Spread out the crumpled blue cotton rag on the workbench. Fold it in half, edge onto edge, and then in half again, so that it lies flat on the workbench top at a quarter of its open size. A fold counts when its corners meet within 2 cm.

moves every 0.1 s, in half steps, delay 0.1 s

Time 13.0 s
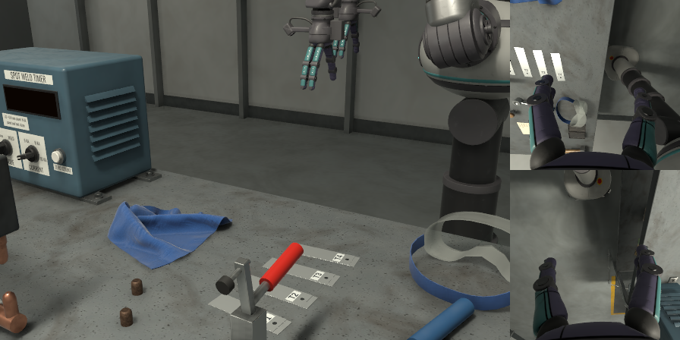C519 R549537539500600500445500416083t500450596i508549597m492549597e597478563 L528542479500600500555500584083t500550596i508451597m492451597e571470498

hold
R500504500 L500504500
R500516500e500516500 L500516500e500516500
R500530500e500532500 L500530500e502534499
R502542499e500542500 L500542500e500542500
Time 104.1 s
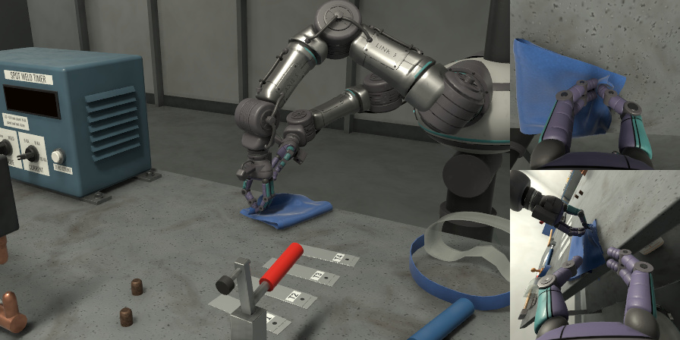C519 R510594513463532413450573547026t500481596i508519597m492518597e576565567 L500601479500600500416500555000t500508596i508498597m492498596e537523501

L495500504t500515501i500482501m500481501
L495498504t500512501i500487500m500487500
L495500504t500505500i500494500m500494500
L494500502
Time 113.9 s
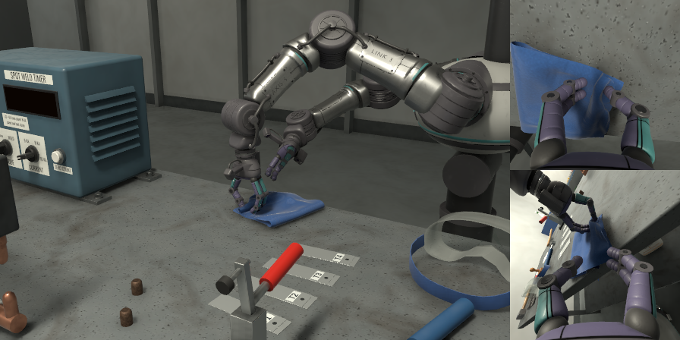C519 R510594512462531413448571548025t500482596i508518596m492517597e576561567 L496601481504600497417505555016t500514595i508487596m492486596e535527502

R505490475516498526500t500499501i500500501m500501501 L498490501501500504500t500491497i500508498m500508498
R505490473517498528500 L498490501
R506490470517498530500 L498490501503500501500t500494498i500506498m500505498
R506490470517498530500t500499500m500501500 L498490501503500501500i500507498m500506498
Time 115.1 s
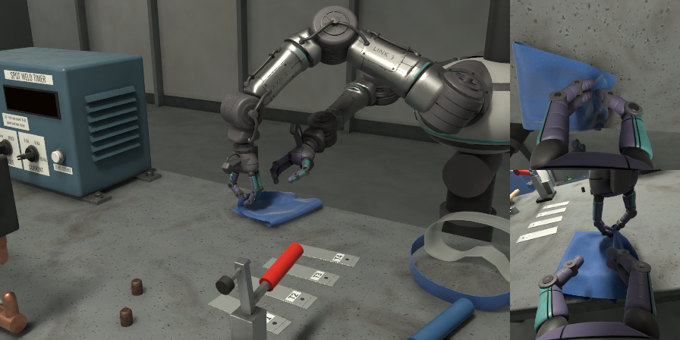C519 R513592493447535423419506559024t500482596i508517597m492517597e574559562 L494598482501600500416501554000t500505594i508494595m492494595e536525502

R504506471515496524500 L498502501t500491496i500509497m500508497
R502510478513498519500 L500504500i500509496
R503514484509498514500e505522490 L500504500
R502520489507498508500e505538492 L500504500t500490495i500510496m500509496
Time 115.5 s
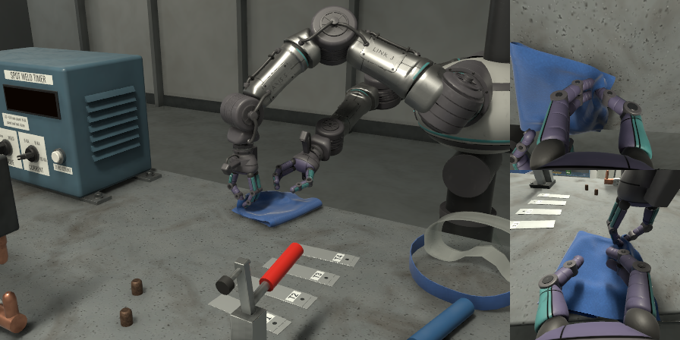C519 R513594487442534426419485557024t500482596i508517597m492517597e574560557 L494599482500600500416500554000t500505594i508494596m492494596e536526502

R503524490e508544493 L500504500
R501526491503500503500e512550491 L500504500
R502526493e514548491
R503518497501498502500e510532492 L500502500
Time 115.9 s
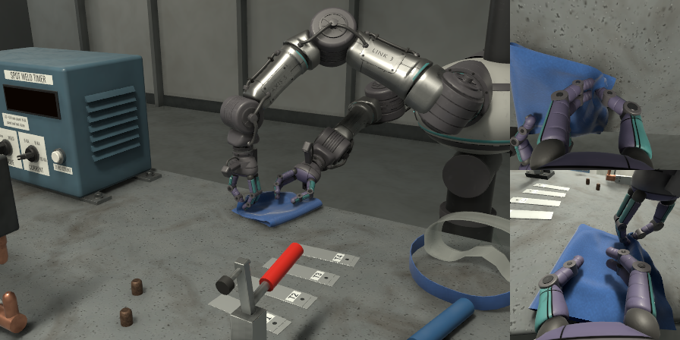C519 R514599485441534427420480556024t500482596i508517597m492517597e576571555 L494600482500600500416500554000t500505594i508495596m492495596e535527502

R502506499e502512495
hold
hold
hold
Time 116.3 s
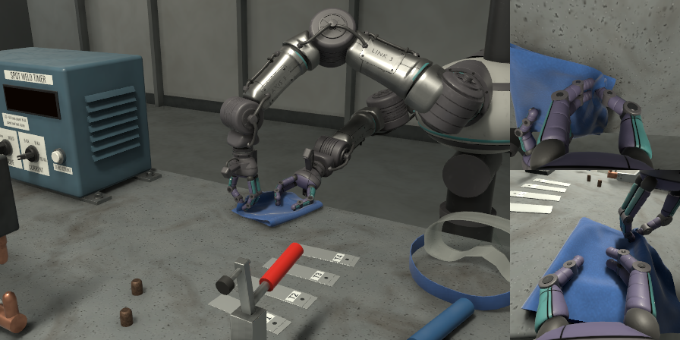C519 R514601485441534427419479555024t500482596i508517597m492517597e577573555 L493600482500600500416500554000t500505594i508495596m492495596e535527502

R500502500
R500504500
R502504499
R502504499
R500504500
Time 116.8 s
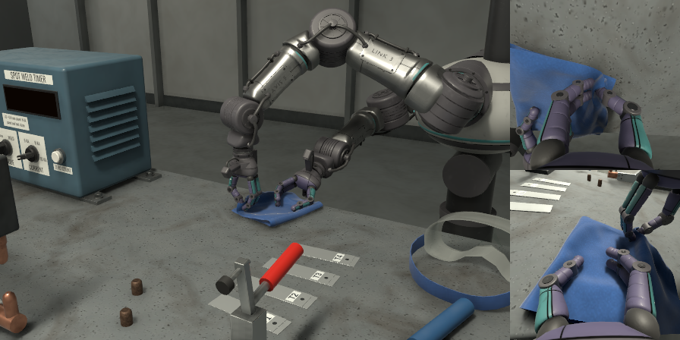C519 R514601484441534427419479555024t500482596i508517597m492517597e577573554 L493600482500600500416500554000t500505594i508495596m492495596e535527502

hold
hold
Re506516500
R500506500
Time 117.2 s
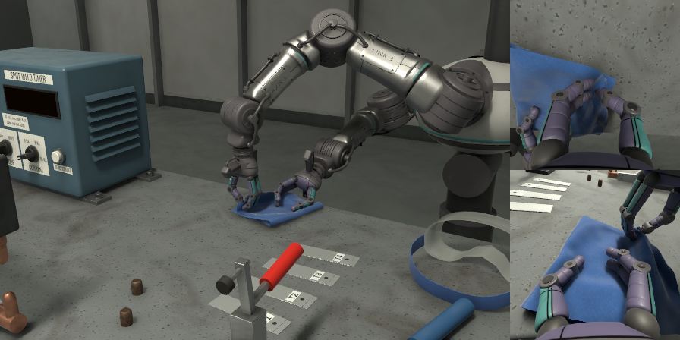C519 R514602484441534427419479555023t500483596i508517597m492518597e577574554 L494600482500600500416500554000t500505594i508495596m492495596e535527502

hold
Lt500494497i500505497m500505497
Rt500498501 L498500501t500502500i500498499m500497500
Rm500499499 L496498501t500508502i500492501m500492501
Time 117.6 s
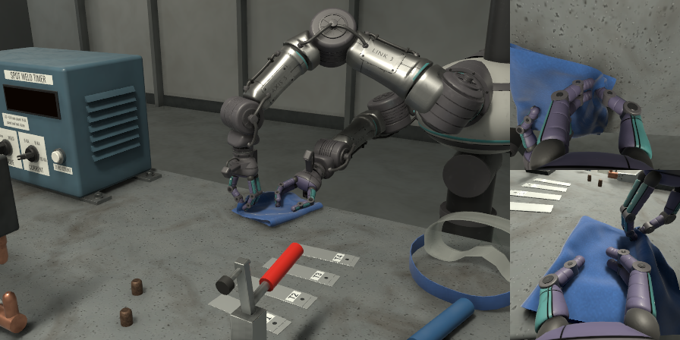C519 R514602484441534426419480555023t500483596i508517597m492518597e578575554 L493600482500600500416500554000t500506594i508494596m492494596e535527502

L496498501t500510502i500492501m500492501
Rt500497501 L496494501i500493501
Rm500498500 L495488504t500504500i500497500
L495482504t500501500
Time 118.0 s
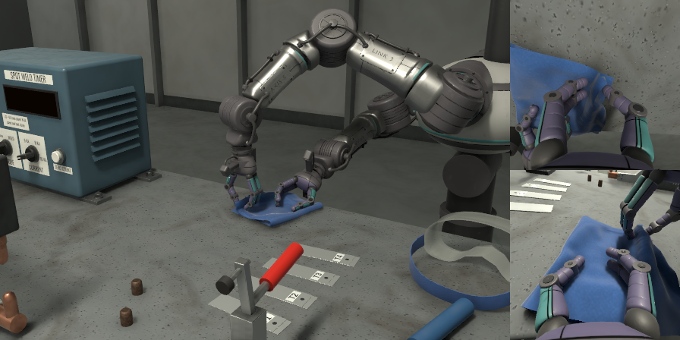C519 R514602484441534426419480555023t500483596i508517597m492518596e578575554 L493599483500600500416500554017t500515596i508487597m492487597e535527502

L494480502
L493480503
Rt500496501 L495484504
Rm500498500 L496490501
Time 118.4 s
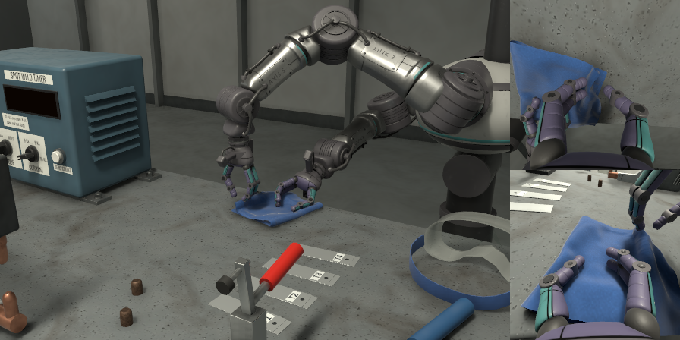C519 R514602484441534426419480555023t500483596i508517597m492518597e578575554 L491595484500600500416500554017t500515596i508486597m492486597e536525502

L496496501
hold
Rt500496501
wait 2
L501500497t500496500i500504500m500504500
Rt500495501 L503500497t500495500i500505500m500505500
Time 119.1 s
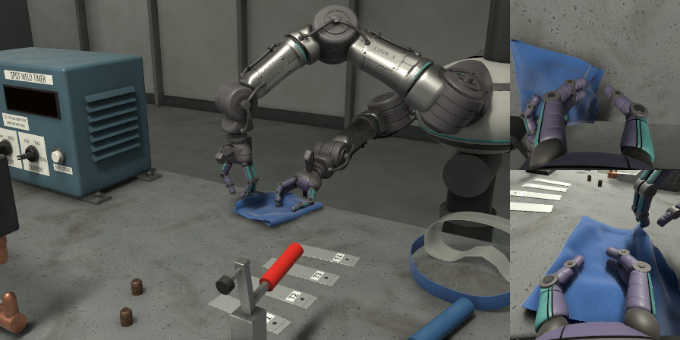C519 R514602484441534426419480555023t500483596i508517597m492517597e578575554 L491594484500600500416500554017t500515596i508486597m492486597e536525502

L505502496t500495500i500505500m500505500
Lt500495500i500505500m500505500
L502504499t500495500i500505500m500505500
L502506499t500495500i500505500m500505500
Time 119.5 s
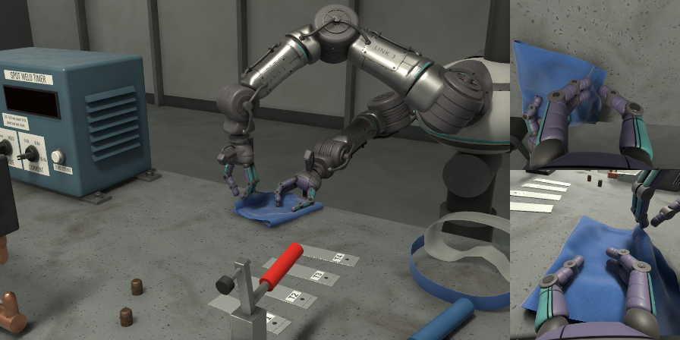C519 R514602484441533426419480555023t500482596i508517597m492517597e578575554 L492595483500600500416500554007t500509596i508491597m492491597e536525502

L501510497t500495500i500505500m500506500
L499514498t500495500i500506500m500506500
Rt500495501 L498516501t500495500i500506500m500506500
Rm500498499 L497516503t500495500i500506500m500506500
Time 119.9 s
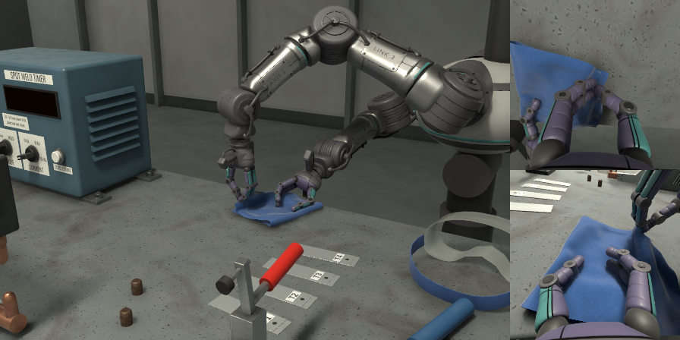C519 R514602484441533426419480555023t500482596i508517597m492517597e578575554 L492597483500600500416500554000t500504596i508497597m492497597e536526502

L495514504t500496498i500504498m500504498
L493514503t500489494i500509495m500510495
L493512503t500484491i500513493m500514493
L495510504t500484490i500513493m500514492
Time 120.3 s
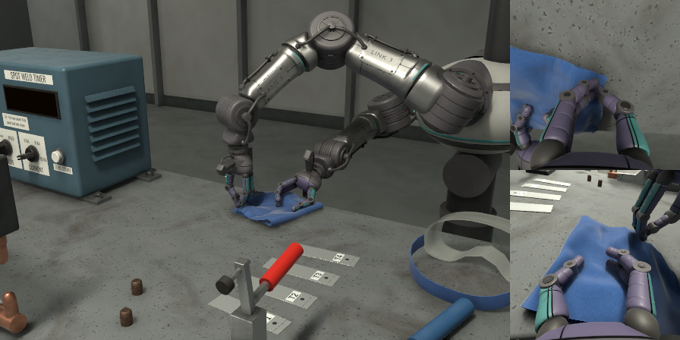C519 R514602484441533426419480555023t500482596i508517597m492517596e578575554 L491600484501600500416500554000t500502597i508500597m492499598e535528502

Rm500499500 L496506501t500486491m500512493
Rt500494501
Lt500491495i500507496m500506496
Lt500492495
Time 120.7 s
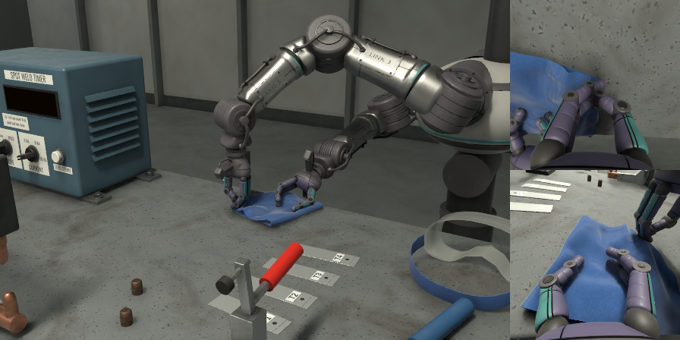C519 R514602484441533426419480555023t500482596i508517597m492517596e578575554 L490602484500600500416500554000t500495593i508506594m492506594e534529501

hold
L500500500i500507496m500507496
Lt500493496
Rm500500501 L498502501
L496504501
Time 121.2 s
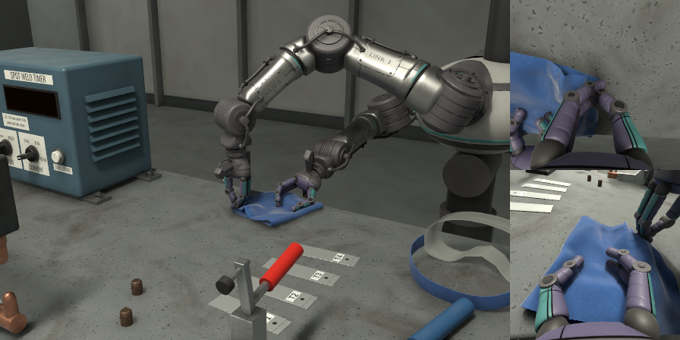C519 R514602484441533426419480555023t500482596i508517597m492517597e578575554 L490602485500600500416500554000t500494593i508506594m492506594e534529501

L495504504
L495502504
L494500502
L494502502
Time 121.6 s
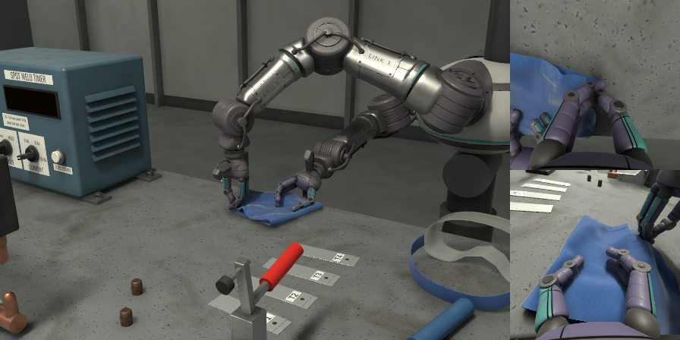C519 R514602484441533426419480555024t500482596i508517597m492517597e578575554 L489602485500600500416500554000t500493593i508506594m492506594e534530502

L494502502
L496502501
Rm500500499 L498502501
Rt500494501
hold
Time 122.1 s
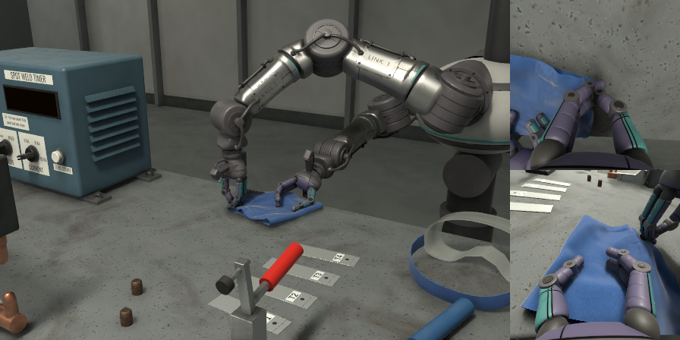C519 R514602484441533426419480555024t500482596i508517597m492517596e578575554 L488603486500600500416500554000t500492592i508506594m492507594e533531501

hold
hold
Lm500506497
L498500501
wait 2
L500486500i500506497
L500470504500502500500t500502500i500498500m500497500
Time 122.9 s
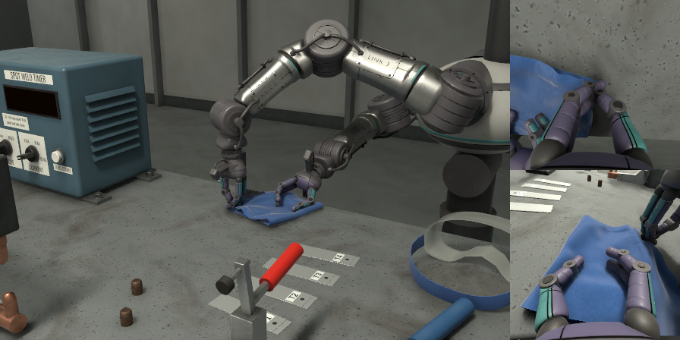C519 R514602484441533426419480555024t500482596i508517597m492517596e578575554 L488602486500600500416500554000t500492592i508506594m492506595e533531501

Rt500493501 L504462511500510500500t500515502i500483502m500483502
Rm500500501 L509460518501518502500t500525503i500478502m500476502
L512464521501522502500t500525503i500476502m500476502
L513472519500522500500
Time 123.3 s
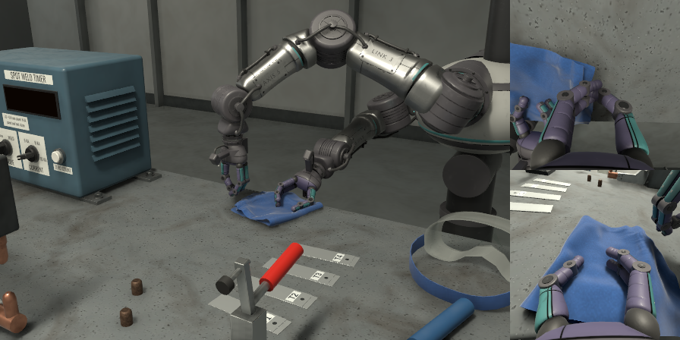C519 R514602484441533426419480555024t500482596i508517597m492517597e578575554 L489595488500600500420500560000t500499592i508500594m492500594e536526503

L509484512
R500506500 L503496503500504500500
L500500500
Lt500501500
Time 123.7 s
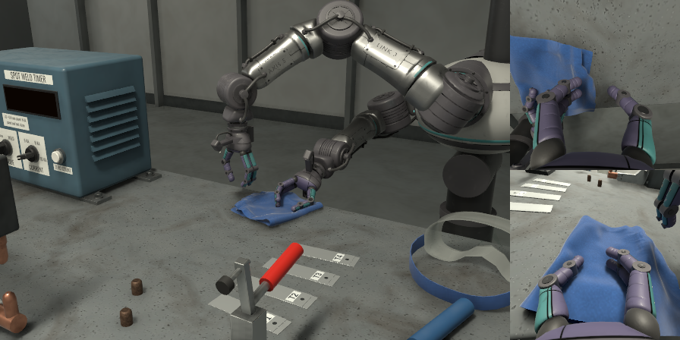C519 R514602485441533426419480555024t500482596i508517597m492517597e578574554 L491591491500600500427500568029t500520596i508480597m492480597e539523504

L498500501t500502500i500499500m500498500
L484504504500494500500t500506500i500495500m500495500
R500504500 L470510507499488498500t500509500i500492500m500492500
L469516507499488498500t500511500i500489500m500490500
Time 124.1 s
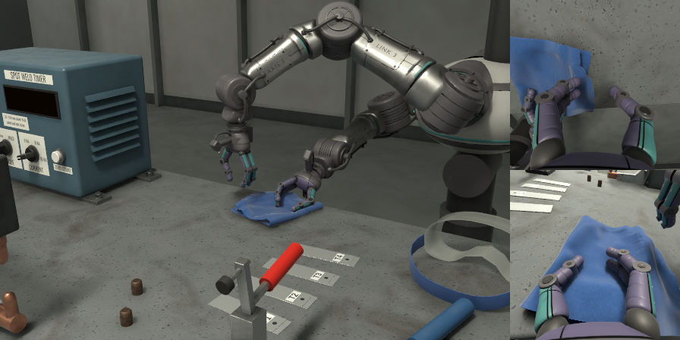C519 R514602485441533426419480555024t500482596i508517597m492517597e578574554 L489592492500600500425500566035t500524596i508477597m492477597e537526504

R500506500m500500499 L477520506500492500500t500511500i500488500m500488500
Rt500494501 L486522503t500510500i500490500m500490500
L492522501500498500500t500506500
Rt500495502m500501500 L494512502
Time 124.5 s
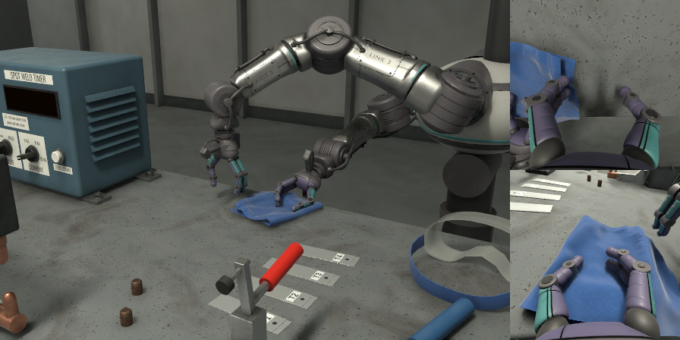C519 R514602485441533426419480555024t500481596i508517597m492517596e577574554 L484596493500600500422500562060t500536596i508465597m492465597e534531503

L498504501
hold
Rt500495501
hold
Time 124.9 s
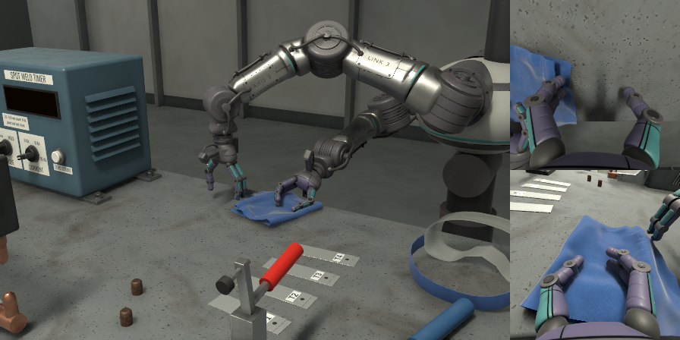C519 R514602485441534426419480555024t500482596i508517597m492517596e577574554 L484597493500600500421500562063t500538596i508463597m492463597e533532503

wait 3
Rm500501501 L502500495
Rt500495500 L507500489
L508502488
L508508493
L505512496
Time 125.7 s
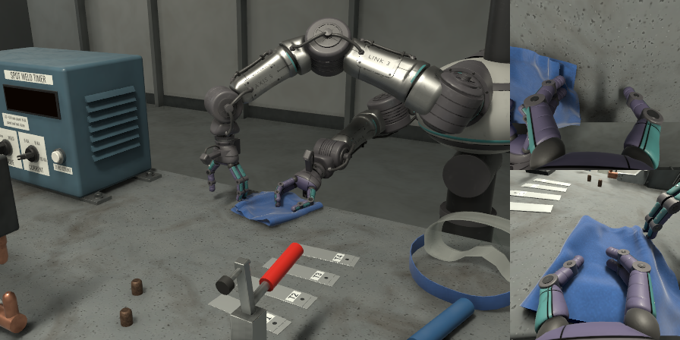C519 R514602484441534426419480555024t500482596i508517597m492517597e577574554 L485598491500600500421500562063t500538596i508463597m492463597e534531502

L501512497
L500512500
L498510501
hold
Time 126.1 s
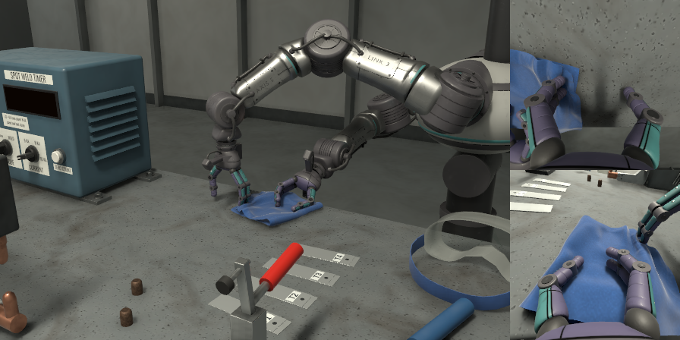C519 R514602484441534426419480555024t500482596i508517597m492517597e577574554 L486600491500600500421500562063t500538596i508463597m492463597e533532502

hold
Rt500496501
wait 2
Rm500500499 L500502500
L500504500
hold
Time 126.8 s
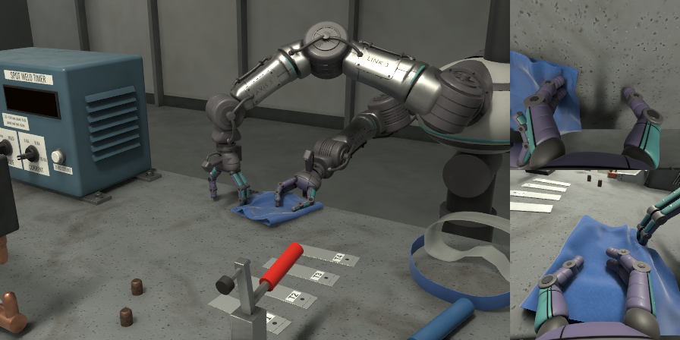C519 R514602484441534426419480555024t500482596i508517597m492517597e577574554 L485601491500600500421500562063t500538596i508463597m492463597e533532502

hold
Rt500496502m500500501
Lm500499500
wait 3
L498502501
L496504501
L494502502
